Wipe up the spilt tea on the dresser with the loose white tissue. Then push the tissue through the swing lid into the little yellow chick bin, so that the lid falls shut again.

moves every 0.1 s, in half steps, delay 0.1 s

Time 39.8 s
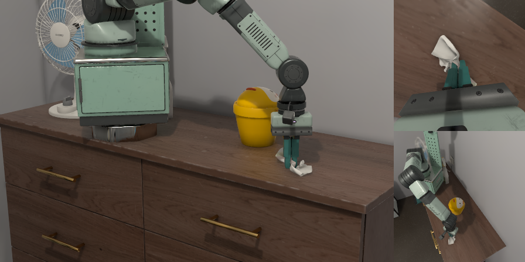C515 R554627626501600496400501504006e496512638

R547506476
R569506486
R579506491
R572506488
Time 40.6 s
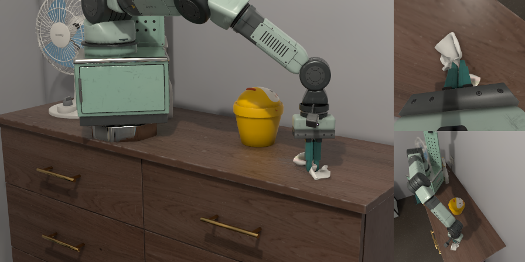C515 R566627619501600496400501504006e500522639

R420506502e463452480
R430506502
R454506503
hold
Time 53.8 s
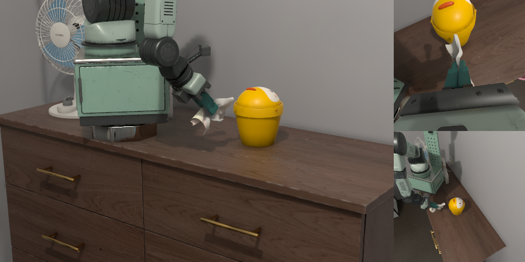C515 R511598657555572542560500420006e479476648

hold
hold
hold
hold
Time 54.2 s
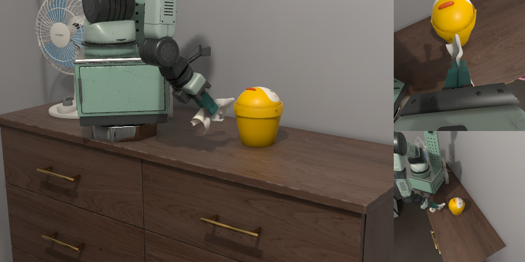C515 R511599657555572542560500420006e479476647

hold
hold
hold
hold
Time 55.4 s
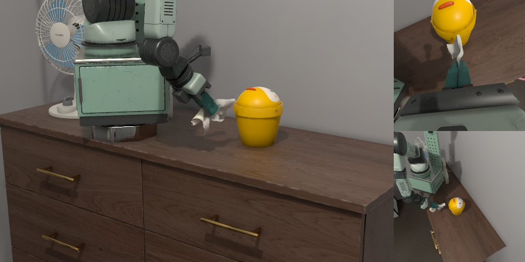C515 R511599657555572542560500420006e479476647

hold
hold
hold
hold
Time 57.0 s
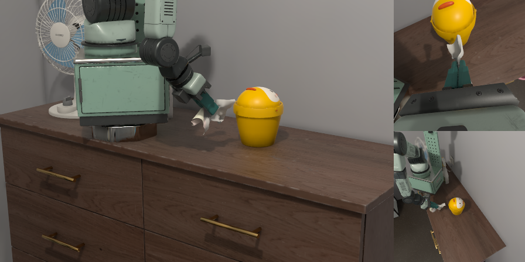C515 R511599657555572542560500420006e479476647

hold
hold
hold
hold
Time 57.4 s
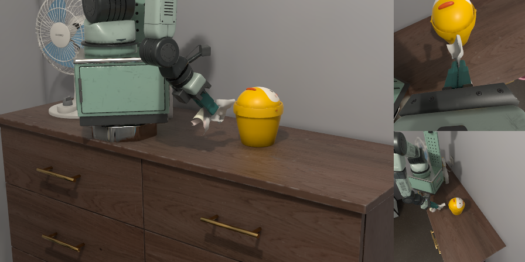C515 R511599657555572542560500420006e479476647

hold
hold
hold
hold
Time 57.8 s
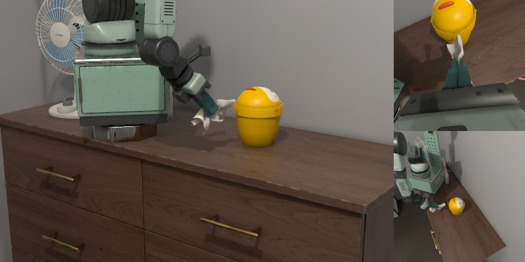C515 R511599657555572542560500420006e479476647

hold
hold
hold
hold
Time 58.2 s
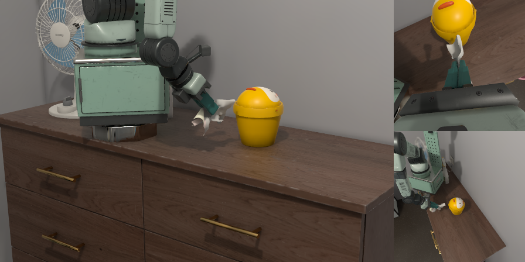C515 R511599657555572542560500420006e479476647

hold
hold
hold
hold
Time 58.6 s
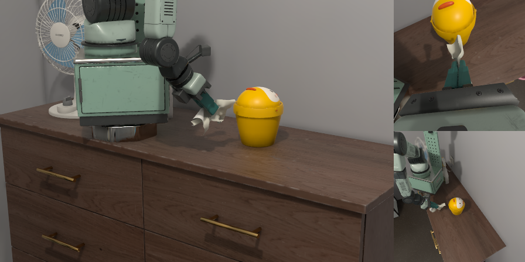C515 R511599657555572542560500420006e479476647

hold
hold
hold
hold
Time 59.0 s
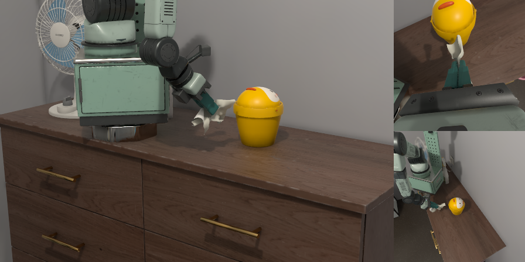C515 R511599657555572542560500420006e479476647

R504500502
R516502512497500501500
R531502523496500503500
R541502530496500505500e530492530
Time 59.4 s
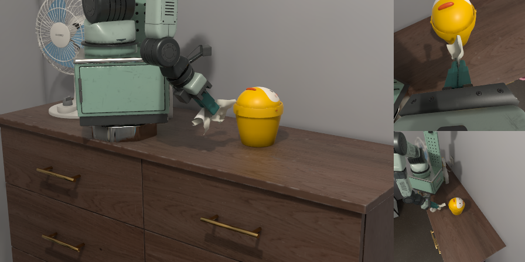C515 R513599658555573541560500420006e481475649

R543502531497500505500e534494531
R537502529497500505500
R533502524
R528500520497500501500
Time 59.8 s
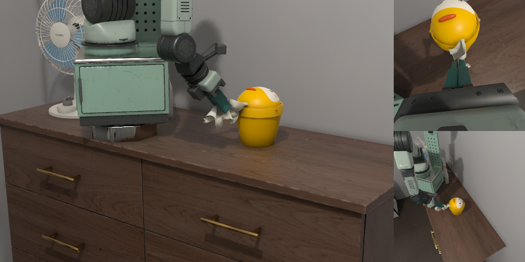C515 R521599664552575540560500420006e487474655

R525500518
R521498517
R521500517
R522498515501500498500
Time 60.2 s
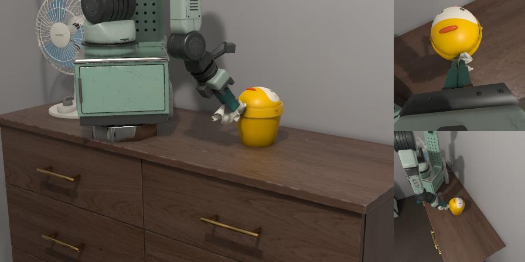C515 R526599668552576539560500420006e489474657

R520494514504500495500
R516486512511500485500
R515482511517500477500
R518478513520500472500
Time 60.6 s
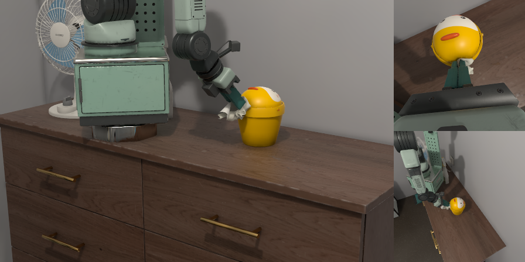C515 R530597671557570543560500420006e488476655

R520474514520500472500
R522470515522500473500
R523470517523500471500
R523474517523500471500
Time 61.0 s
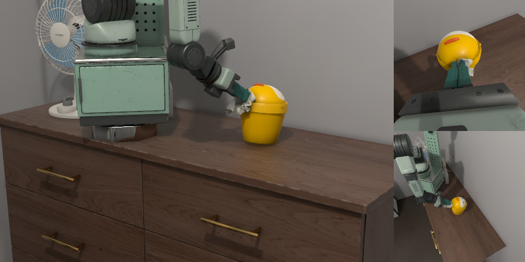C515 R534592674569551552560500420006e486482647

R521478517521500470500
R521480517518500475500
R518484513513500482500
R512492508507500490500
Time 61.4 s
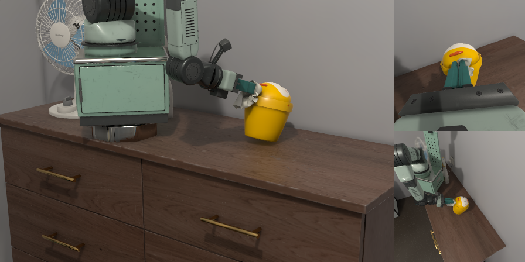C515 R539587678576530557560500420006e485489641

hold
hold
hold
hold
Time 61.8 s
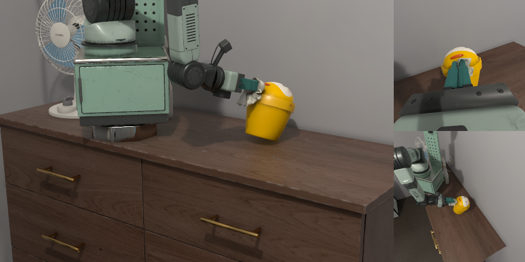C515 R540587678577526558560500420006e485490641

hold
hold
hold
hold
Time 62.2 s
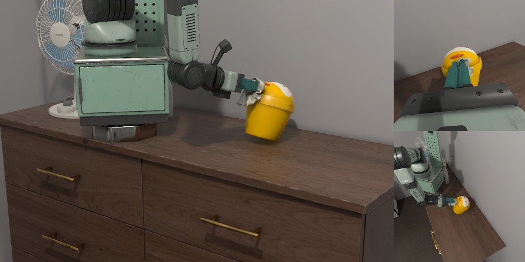C515 R540587678577526558560500420006e485490641

hold
hold
hold
hold
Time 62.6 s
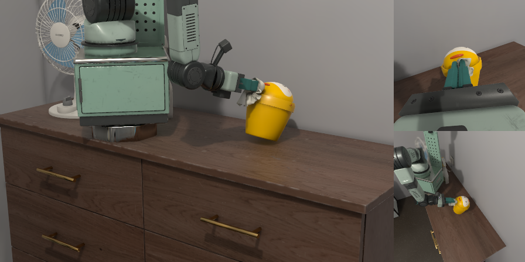C515 R540587678577527558560500420006e485490641

hold
hold
hold
hold
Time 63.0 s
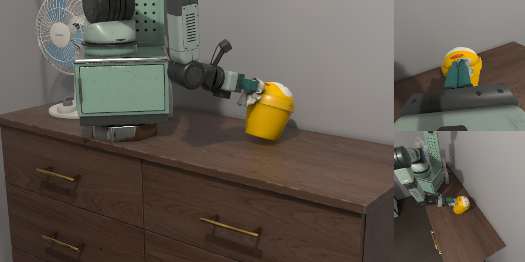C515 R540587678577527558560500420006e485490641

hold
hold
hold
R494502495499500502500
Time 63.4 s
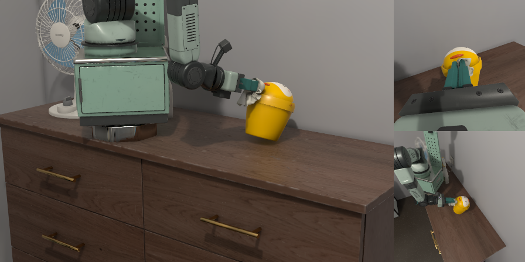C515 R540587678577527558560500420006e485490641

R486506491498500504500
R482510487497500505500
R482512487495500506500e502494505
R483512485494500508500
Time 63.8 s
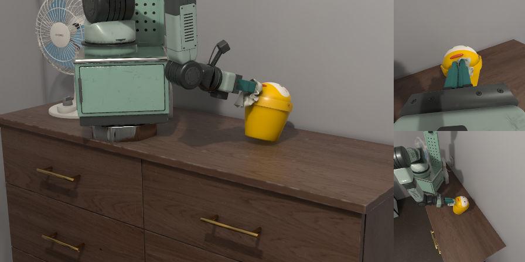C515 R537588676576529557560500420006e485489641

R484512488493500510500
R484514488492500512500
R484514488490500511500
R483514485490500511500
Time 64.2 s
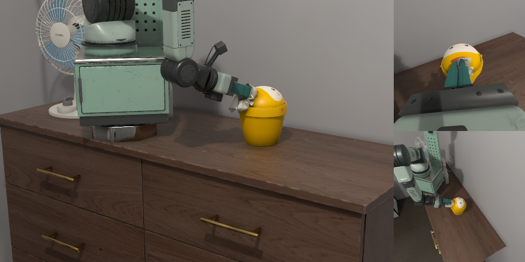C515 R533591674574538556560500420006e485487642

R483514485490500513500
R482512487491500514500
R482512487491500514500
R480512486489500515500
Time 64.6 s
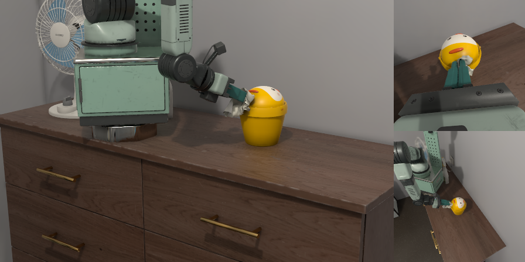C515 R530594671570548553560500420006e484484644

R482512487489500515500
R479510483490500513500
R475508482490500513500
R474504481491500514500
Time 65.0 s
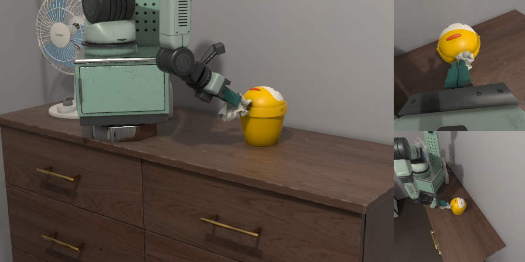C515 R525596667565558549560500420006e484480647

R475502482492500512500
R484500488
R494500495
hold
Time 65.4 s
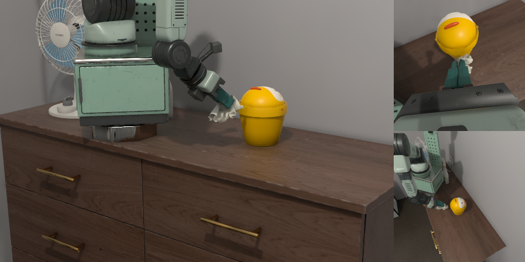C515 R521596665561564546560500420006e483478649

hold
hold
hold
hold
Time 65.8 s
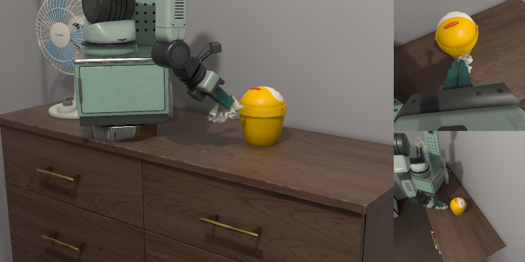C515 R521596664562564546560500420006e483478649

hold
hold
hold
hold
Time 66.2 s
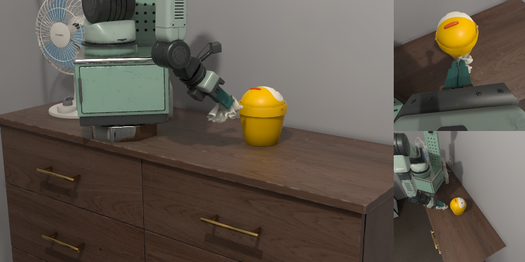C515 R521596664562564546560500420006e483478649

hold
hold
hold
hold
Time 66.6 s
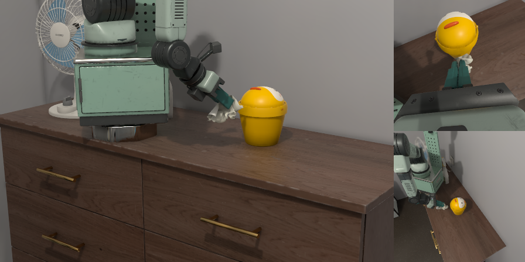C515 R521596664562564546560500420006e483478649

hold
hold
hold
hold
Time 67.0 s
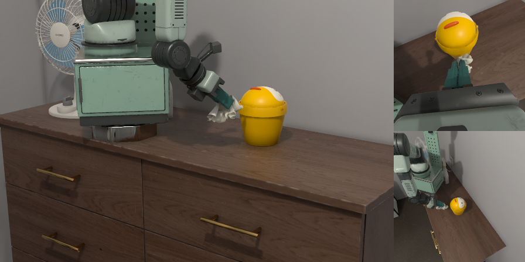C515 R521596664562564546560500420006e483478649

hold
hold
hold
hold
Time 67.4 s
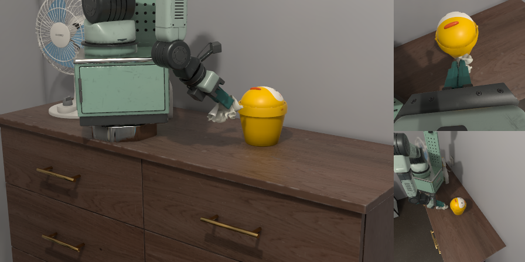C515 R521596664562564546560500420006e483478649

hold
hold
hold
hold
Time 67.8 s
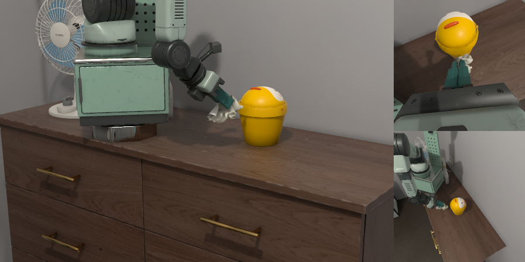C515 R521596664562564546560500420006e483478649

hold
hold
hold
hold
